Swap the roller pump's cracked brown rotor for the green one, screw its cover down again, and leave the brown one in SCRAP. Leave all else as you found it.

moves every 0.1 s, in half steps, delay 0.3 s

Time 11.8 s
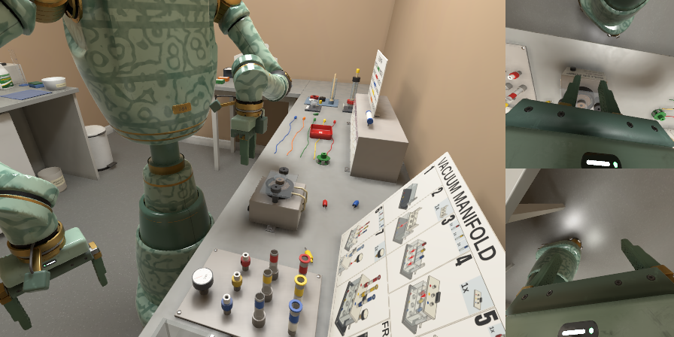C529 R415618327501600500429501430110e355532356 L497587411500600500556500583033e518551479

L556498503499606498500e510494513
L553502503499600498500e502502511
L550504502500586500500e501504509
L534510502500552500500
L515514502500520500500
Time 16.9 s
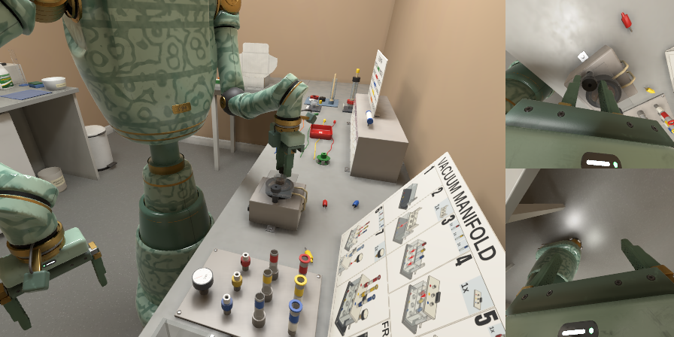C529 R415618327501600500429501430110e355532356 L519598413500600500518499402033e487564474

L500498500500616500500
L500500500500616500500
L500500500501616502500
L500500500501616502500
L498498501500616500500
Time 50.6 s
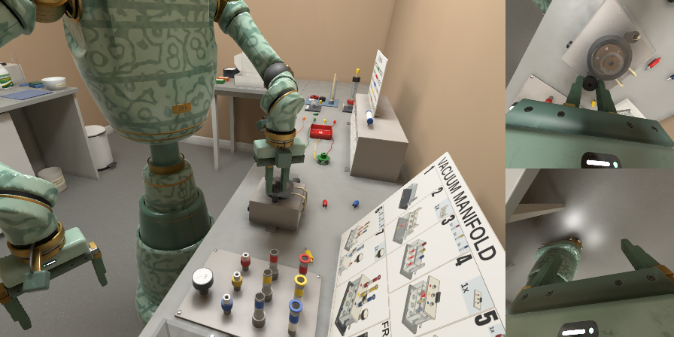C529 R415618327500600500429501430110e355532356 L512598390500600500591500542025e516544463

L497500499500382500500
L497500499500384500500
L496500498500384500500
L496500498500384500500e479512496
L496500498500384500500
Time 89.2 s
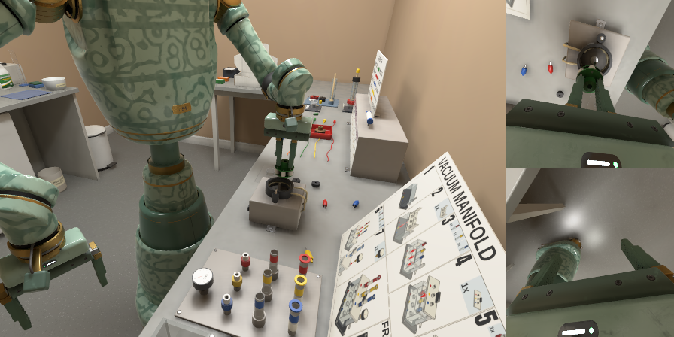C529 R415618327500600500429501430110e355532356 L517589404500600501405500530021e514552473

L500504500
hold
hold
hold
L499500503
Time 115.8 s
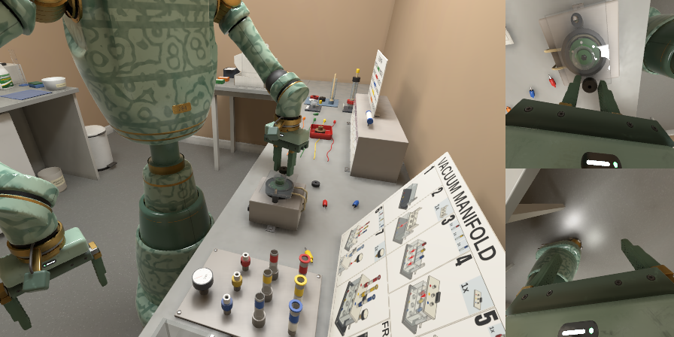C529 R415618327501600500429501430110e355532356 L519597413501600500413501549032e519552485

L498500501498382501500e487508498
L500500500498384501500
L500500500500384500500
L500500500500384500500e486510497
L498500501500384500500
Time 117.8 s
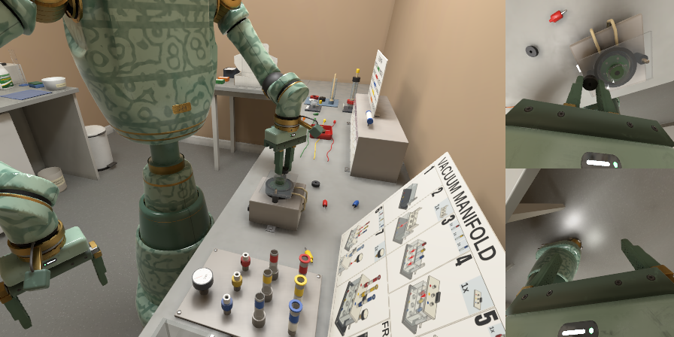C529 R415618328501600500429501430110e355532356 L519598414500600501409500459024e518554485

L496498493498620501500e506494499
L496498493498618501500e503498498
L493498493498620501500e505496497
L494498494498620501500e506494499
L492498495498618501500e506494499
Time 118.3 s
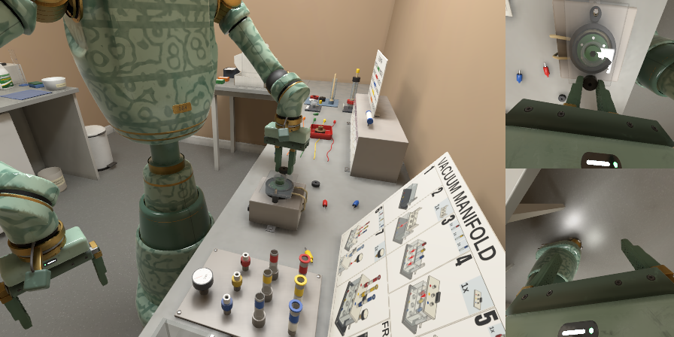C529 R415618328500600500429501430110e355532356 L520598414501600501423500564024e520552485

L492498495500618500500e506494499
L491498496501620502500e506494499
L492498498501620502500e506494499
L492498498501618502500
L493498500501618502500
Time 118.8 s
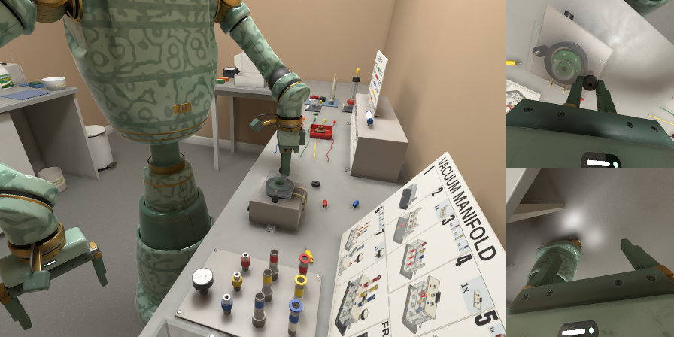C529 R415618327500600500429501430110e355532356 L520598413501600500524500597024e522550485

L494498501501618502500e504496500
L494498501501620502500
L495498503503614501500
L497498502503580501500
L497498502500536500510
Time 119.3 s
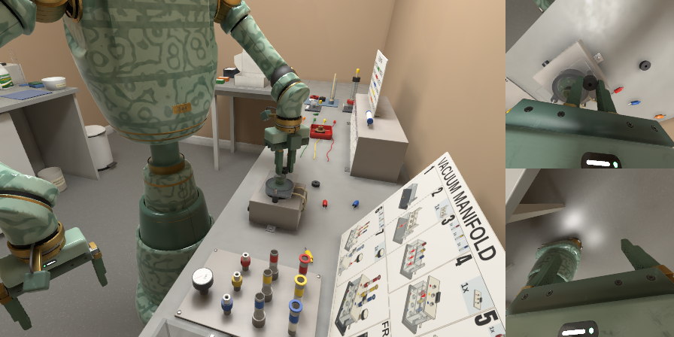C529 R415618327500600500429501430110e355532356 L520598413501600499598499521024e524549485

L497498502500470500508e496504500
L499498503500412500500
L501500502500388500500
L500500500500384500500e493506500
L500500500500384500500
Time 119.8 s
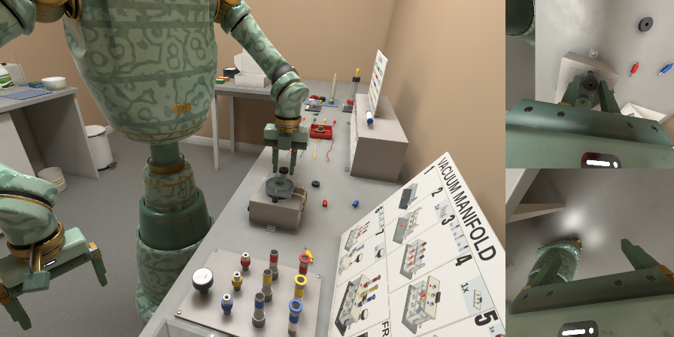C529 R415618327501600500429501430110e355532356 L519597413500600500600500495032e524548485

L498500501500384500500
L498498501500382500500e493508500
L500498500500384500500
L500500500500384500500
L500500500500384500500e490506499
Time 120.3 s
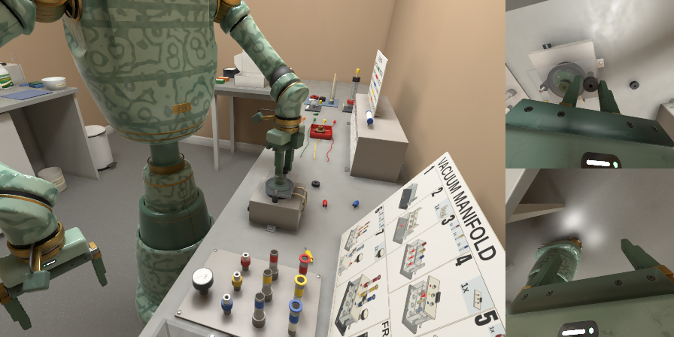C529 R415618327501600500429501430110e355532356 L519598413501600500548500588032e522550485

L498500501498384501500
L498500501500384500500
L501500502500384500500
L500498500500384500500e490510499
L500498500500384500500
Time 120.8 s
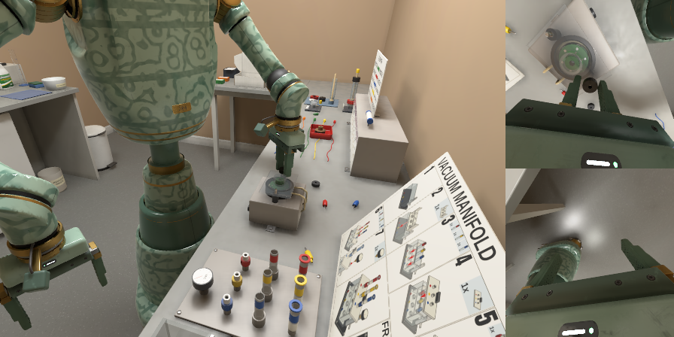C529 R415618327501600500429501430110e355532356 L519598413500600500433500575032e520552485

L500498500500384500500
L500500500500382500500e487508498
L498500501500382500500
L498500501500384500500
L500500500498384501500e486510499
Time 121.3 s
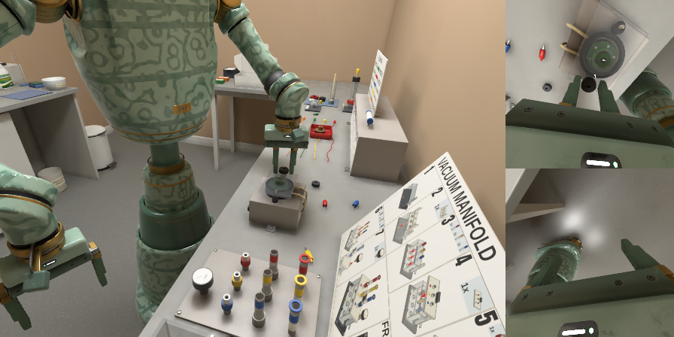C529 R415618327501600500429501430110e355532356 L519597413501600500401501484032e518554485

L500500500498384501500
L498498501500384500500
L500498500500384500500e484510496
L500500500500390500500
L499500503500422500500
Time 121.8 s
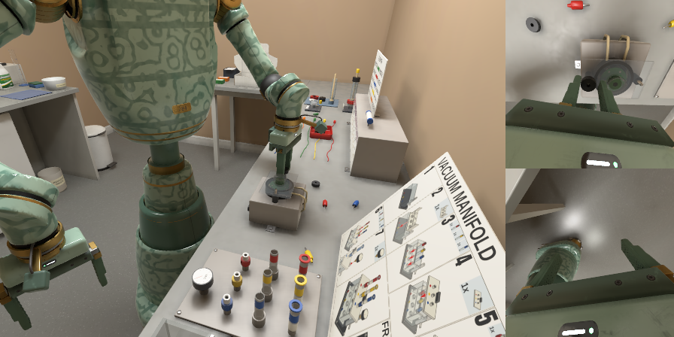C529 R415618327501600500429501430110e355532356 L519598413500600500483500402032e514556484

L498498501500458500500
L500498500500482500500
hold
hold
L500500500500552500488
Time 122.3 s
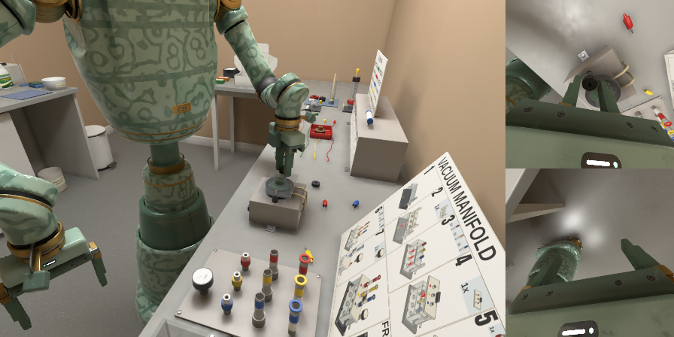C529 R415618328501600500429501430110e355532356 L519598413500600500543500410032e511558484

L500500500500600500500
L502498499499616498500e511492503
L503498498499618498500
L502498496499618498494
L502498496500618500500
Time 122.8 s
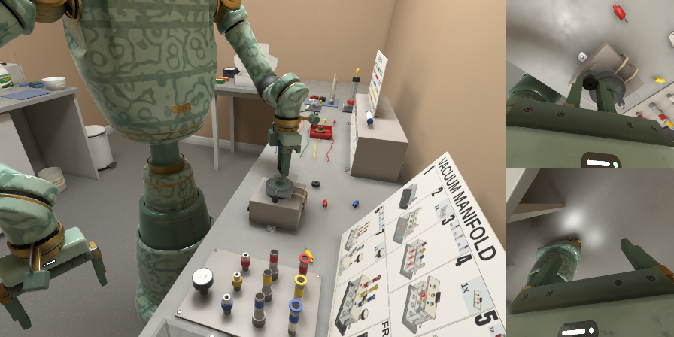C529 R415618328501600500429501430110e355532356 L519598413500600500497500400025e514556484

L501498495500618500500e511494498
L500498493498616501500
L500498493498616501500
L498498492498618501500
L498498492498618501500e504494500
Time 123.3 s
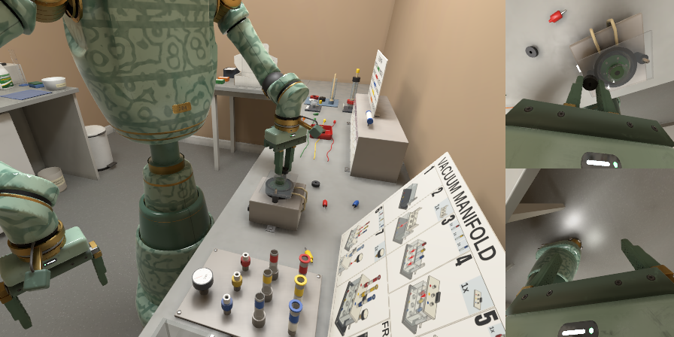C529 R415618328500600500429501430110e355532356 L519598414500600501409500460024e518554485

L496498493498618501500e502496499
L495498491498618501500e506496499
L493498493498618501500e508494498
L493498493498616501500e506494499
L492498495499616503500e506494499
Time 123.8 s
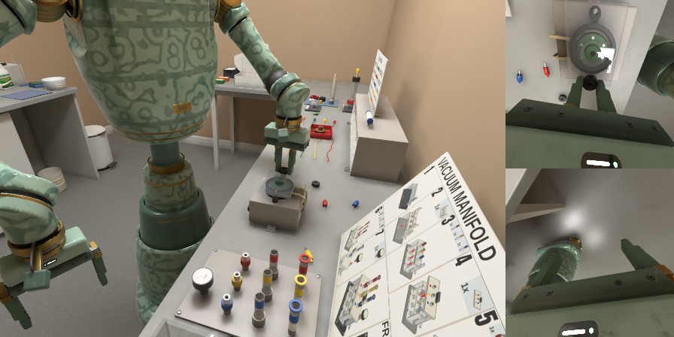C529 R415618328500600500429501430110e355532356 L520598414501600501431500573024e520552485

L491498496499618503500e506496499
L491498496499618503500e506496499
L492498498501618502500e506494499
L492498498501618502500
L493498500501618502500
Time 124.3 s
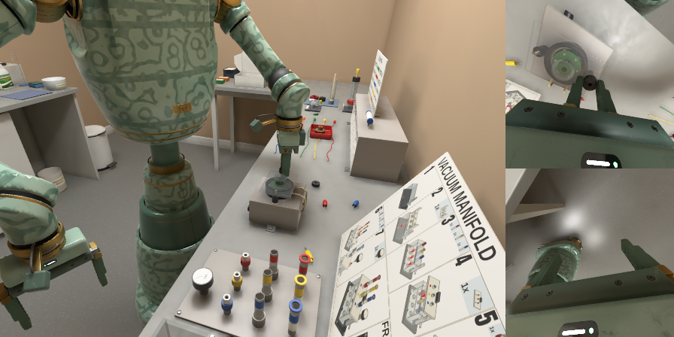C529 R415618327500600500429501430110e355532356 L520598413501600500525500597024e522550485

L494498501501618502500
L494498501503618501500e502498499
L495498503502612499500
L497498502500580500500
L497498502500536500510
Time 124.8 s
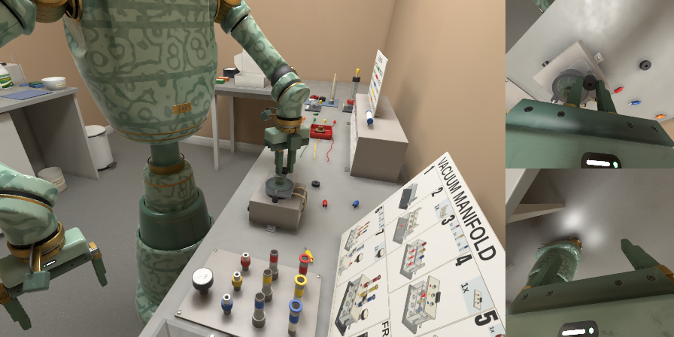C529 R415618327500600500429501430110e355532356 L520598413501600499598500520024e524549485

L498498504500472500508
L498498504501420502500
L500500500501398502500e492506498
L500500500500394500500
L498500501500394500500
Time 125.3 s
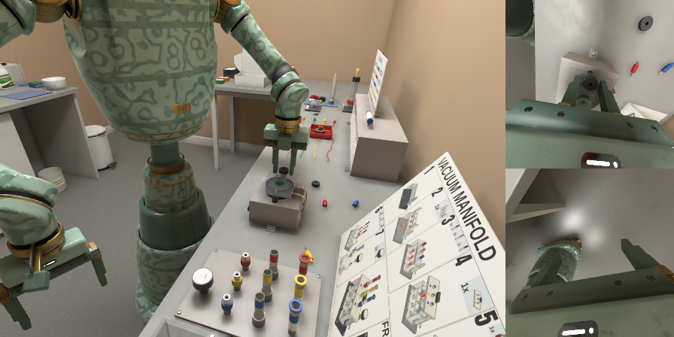C529 R415618327501600500429501430110e355532356 L519598413500600500600500493032e524548486

L500498500500394500500
L500500500500392500500e492508498
L500500500500394500500
L498500501500394500500
L498498501500394500500
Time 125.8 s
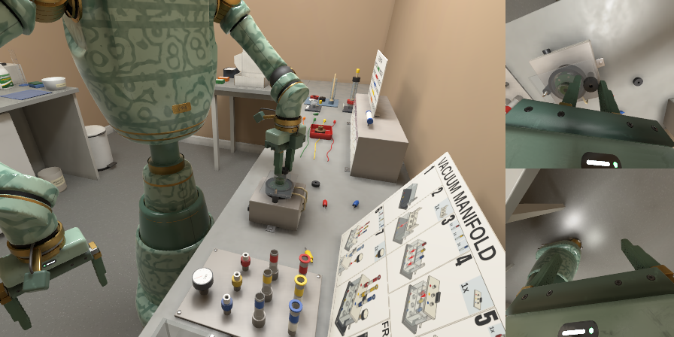C529 R415618328501600500429501430110e355532356 L519598413500600500559500581032e523550485

L500498500500394500500e489508497
L500500500500394500500
L500500500500394500500
L500500500500394500500
L500500500501394502500e490508499
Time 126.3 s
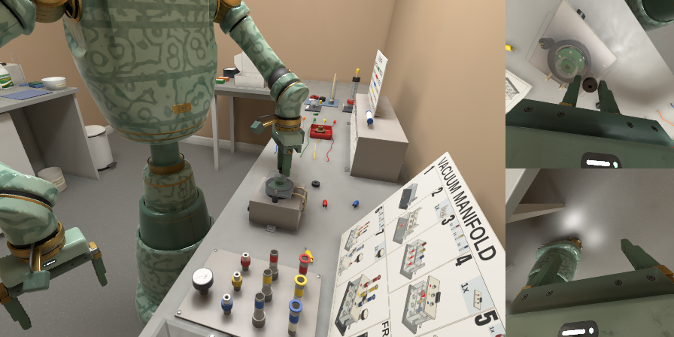C529 R415618327501600500429501430110e355532356 L519598413500600500461501592032e520551485

L498500501500394500500
L498498501500394500500
L501498502500394500500
L501500502500394500500e487510498
L500500500500394500500
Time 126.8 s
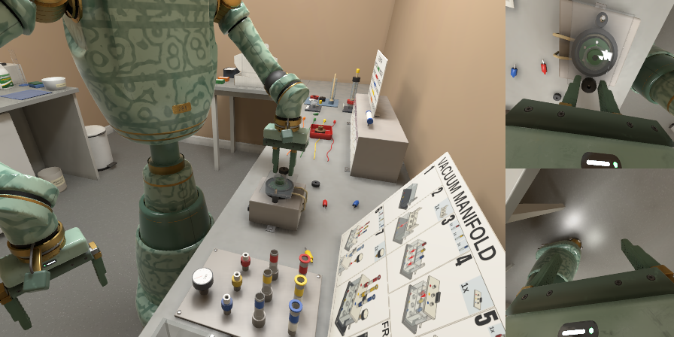C529 R415618327501600500429501430110e355532356 L519598413501600500401501515032e519553485

L497500499500394500500
L498498501500400500500
L501498502500428500500e488506500
L500500500500468500467
L498500501500532500500
